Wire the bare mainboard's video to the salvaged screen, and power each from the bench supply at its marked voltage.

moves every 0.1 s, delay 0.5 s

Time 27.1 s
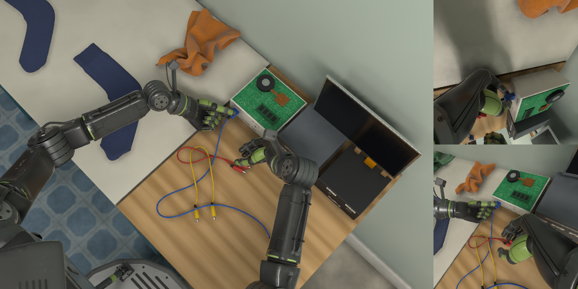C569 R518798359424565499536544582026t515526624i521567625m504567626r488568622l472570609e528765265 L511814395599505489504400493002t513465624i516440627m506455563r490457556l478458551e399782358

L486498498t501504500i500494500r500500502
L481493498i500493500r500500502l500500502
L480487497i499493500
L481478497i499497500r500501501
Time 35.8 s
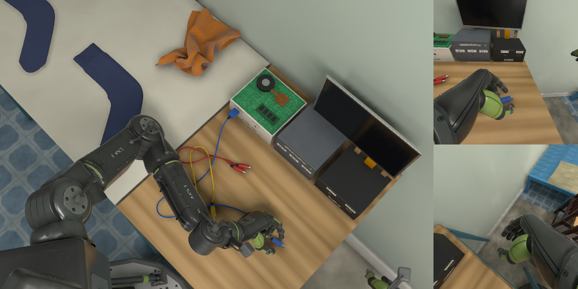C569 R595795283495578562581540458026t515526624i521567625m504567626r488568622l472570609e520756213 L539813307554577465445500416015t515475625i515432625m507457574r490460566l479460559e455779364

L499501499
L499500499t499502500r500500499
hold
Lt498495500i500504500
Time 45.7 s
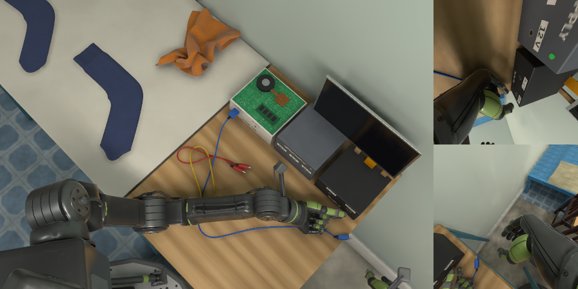C569 R595795283495578562581540458026t515526624i521567625m504567626r488568622l472570609e520756212 L580813324599501489501400495012t514473624i516435625m506457572r490460563l478460556e460801321

Lt501496500i500503500l500501501
Lt500496500i500504500
L499501499t500496500i500504500
Lt500497500i500504500
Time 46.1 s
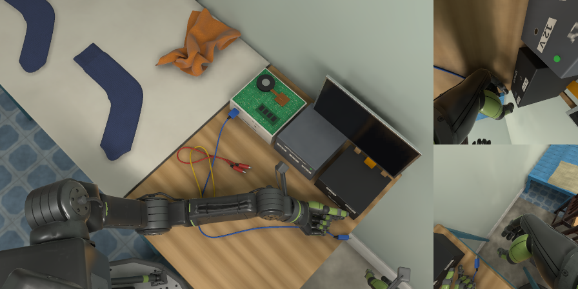C569 R595795283495578562581540458026t515526624i521567625m504567626r488568622l472570609e520756213 L582813323600502491503400502012t515473624i515435625m506457574r490460566l478460558e462800320

Lt500497500i500505500
Lt500497500i501505500
Lt500497500i501505500
Lt500497500i501505500
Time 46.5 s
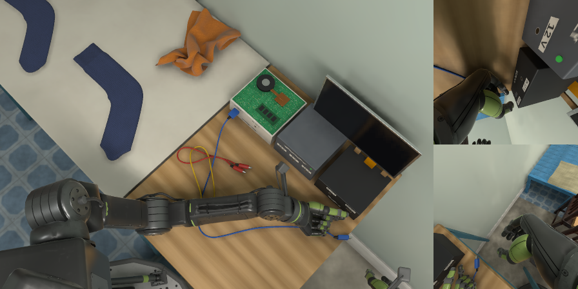C569 R595795283495578562581540458026t515526624i521567625m504567626r488568622l472570609e520756213 L582813323600503491503400502008t515470624i515437625m506457574r490460566l478461559e462800320

Lt500497500i500505500
Lt500502500i500505499
Li501505499
Lt500499500i500502499
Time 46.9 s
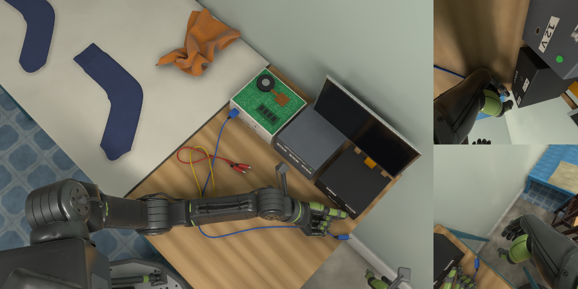C569 R595795283495578562581540458026t515526624i521567625m504567626r488568622l472570609e520756212 L582813323600503491503400502001t515466624i516444626m506457574r490460566l478461559e462800320

Lt501491498i501506498m500500499r500500499l501500499
Lt501483495i502514494m500500497r500500497l501500497
Lt502478492i504518491m500500497
Lm500500497r500500497l501500497
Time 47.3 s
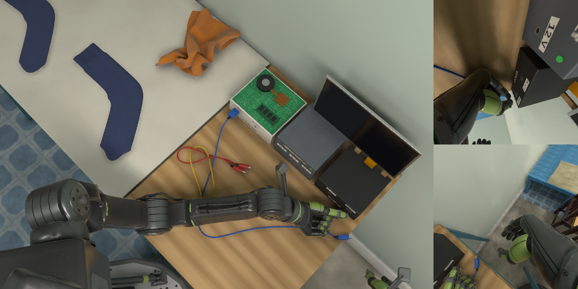C569 R595795283495578562581540458026t515526624i521567625m504567626r488568622l472570609e520756212 L582813323600503491503400502000t515465624i517450625m506457574r490460566l478461559e462800320

Lt503479493m500500497r500500497l501499498
Lt504480493i503518491m500500497r500500497l501499498
Lm500500497r500500497l500500498
Lm500500497r500500497l500500498
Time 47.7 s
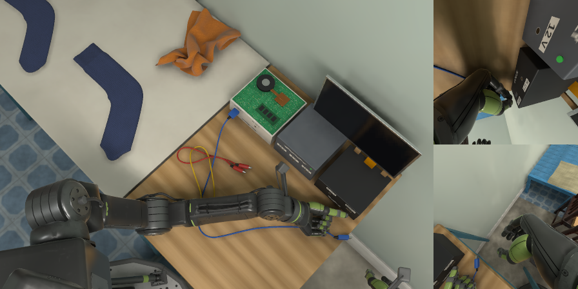C569 R595795283495578562581540458026t515526624i521567625m504567626r488568622l472570609e520756212 L582813323600503491503400502000t515463624i522455624m506457572r490460564l479461557e462800320

Lm500500497l500500498
Lt505480492m500500497r500499498l500499498
Lm500499498r500499498
Lm500499498l500499499
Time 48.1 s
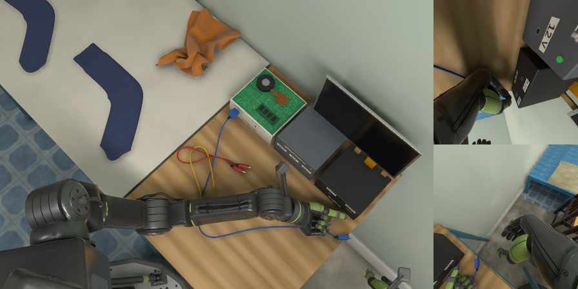C569 R595795283495578562581540458026t515526624i521567625m504567626r488568622l472570609e520756212 L582813323600503491503400502000t512460624i517453624m506457568r490460561l479460555e462800320

Lm500499499r500499499l500499499
Lm500499499
Lr499499499
Lr499499499
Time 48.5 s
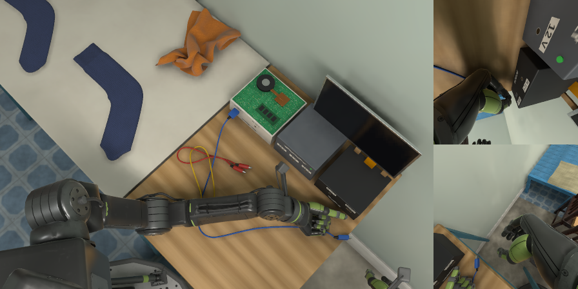C569 R595795283495578562581540458026t515526624i521567625m504567626r488568622l472570609e520756212 L582813323600503491503400502000t512460624i517453624m506457564r490459558l479460552e462800320

Lr500498499
hold
Lr500499500
hold
hold
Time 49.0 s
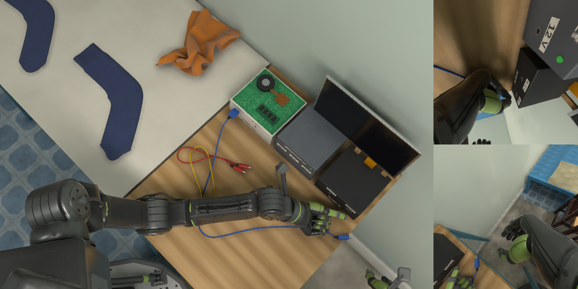C569 R595795283495578562581540458026t515526624i521567625m504567626r488568622l472570609e520756212 L582813323600503491503400502000t512460624i517453624m506455563r490458556l478458551e462800320

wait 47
R499496499e501495499 L499496500e500496502
R499489499e501488499 L499489500e500489502
R499479499e500481500 L499480500e500482501
R498474500e500478501 L499474499e501478500
R499473500e500477502 L499473499e502477500
R499476499e500478502 L499475500t504484494i503513494e502478500
R499479499e500479501 L499478500t503490497i502507497m500499498r500499498l500499499e502479500
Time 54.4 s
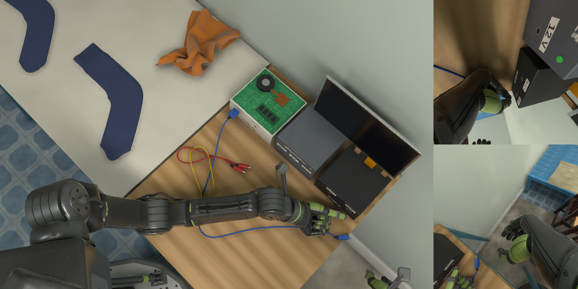C569 R595794283495578562581540458026t515526624i521567625m504567626r488568622l472570609e520755212 L582813323600503491504400502000t512460624i517453624m506455563r490457556l478458551e462800320

R498484499e499482501 L499483500t503497499i501500500e501480500
R498491500e499488502 L499490499t502498499m500501501r500501501l500500501e500485500
Lm500502504r500502503l501502503
L499500500i500502499m500502505r500502504l501502503
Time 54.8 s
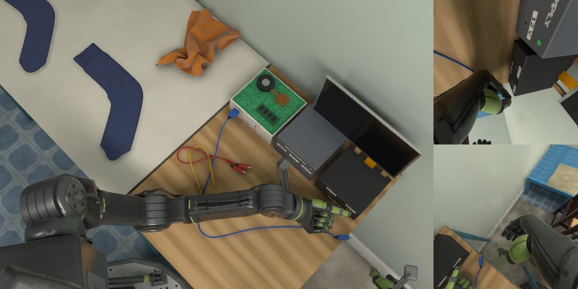C569 R595784283495578563581540458026t515526624i521567625m504567626r488568622l472570609e520746212 L582804323600503491503400502000t512460624i517453624m506455563r490457556l478458551e462792321

R499498499 Lm500501504r500501503l501501503
hold
Lr500500501
L499497499502501502500t501501500i500498501m500500502r500500502l500500501
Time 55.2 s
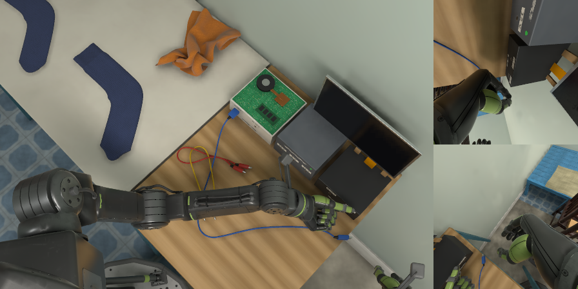C569 R595778283495578563581540458026t515526624i521567625m504567626r488568622l472570609e520739212 L582797323600502491503400502000t513461624i518450625m506454561r490456555l478458550e462784321

L499497498506504504500t501509500i499489501m500500504l501501502
L499497497510506506500t501515501i498482501m500500506r500500502l501502503
L499498496512508508500t501514501i498483500m500500505r500500502l500502503
L499497495513509509500t500508500m500500502r500500502l500500502
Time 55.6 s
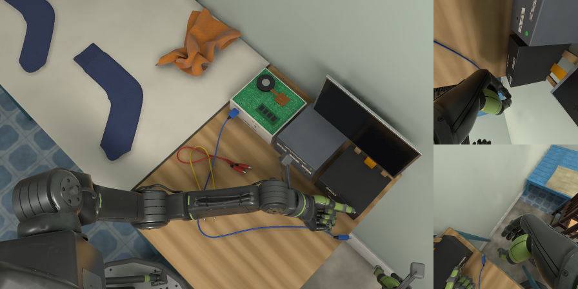C569 R595778283495578562581540458026t515526624i521567625m504567626r488568622l472570609e520739212 L582797323600503491503400502000t513461624i518450625m506456567r490458559l479460554e461784321

L499497495513509510500m500500501r500500502l500500502
L499497496513509509500i499499500r500500502
L499497496513509509500t500499500l500500501
L499497495514509509500r500501501
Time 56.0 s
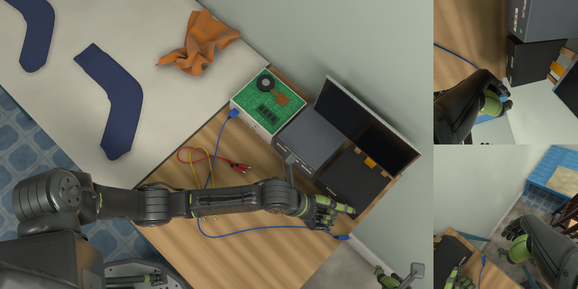C569 R595778283495578562581540458026t515526624i521567625m504567626r488568622l472570609e520739212 L582797322599509486508401494005t514469624i517440626m506457571r490458562l479461556e463783322

L500496495514509509500e516485505
L499497495514508509500r500501501e516485505
L499497495514508508500
L499497495514509508500
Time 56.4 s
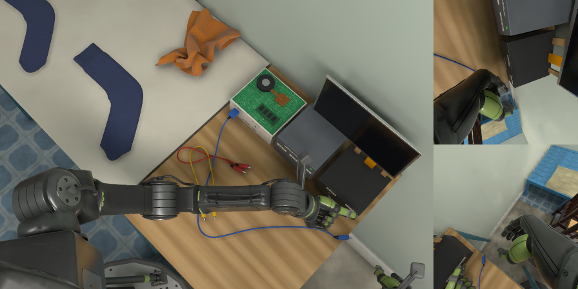C569 R595778283495578562581540458026t515526624i521567625m504567626r488568622l472570609e520739212 L581797320595524477518405476018t514476624i516430626m506457574r490459564l479461559e468779325

L500497494514509507500
L500497494515509506500
L499498494516509506500
L499498494516508505500
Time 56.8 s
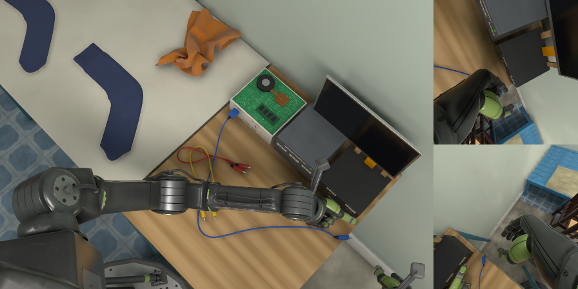C569 R596778283495578562581540458026t515526624i521567625m504567626r488568622l472570609e520738212 L581797318585543472526416452017t514476624i515430626m506457574r490460565l479461559e474773328

L499498493515508504500
L499498493516509503500
L499497494516509503500
L498498494516509503500
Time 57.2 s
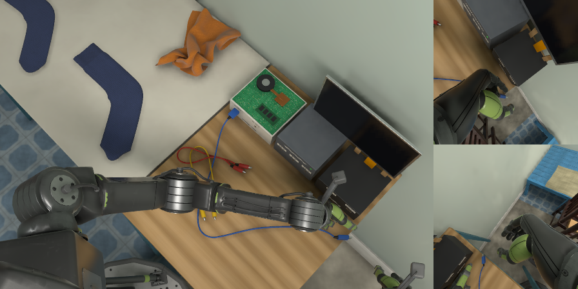C569 R595778283495578562581540458026t515526624i521567625m504567626r488568622l472570609e520739212 L581797316576558472527432432017t515475624i515430626m506457574r490460566l479461559e479769328

L499498493516509503500
L499498493516509503500e507493498
L499498494516509503500e506493499
L498501495516508502500e504496498
